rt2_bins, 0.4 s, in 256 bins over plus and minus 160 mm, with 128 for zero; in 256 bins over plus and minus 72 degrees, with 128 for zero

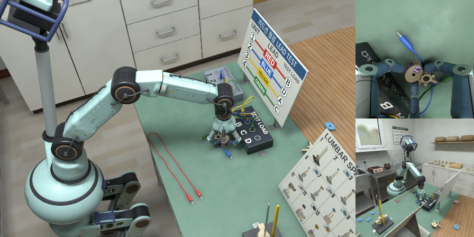R 569 -171 17, 0 -1 -100, -58 82 0, 45, tips 0 -31 132, 26 15 133, -26 15 133. Base. Camera 178 -1123 1322, 15 65 -74, 94 -32 -10

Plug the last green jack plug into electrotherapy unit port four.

0 128 128 126 128 128 128 175 128 128 128 128 128 128 128 128 128 128 128 128
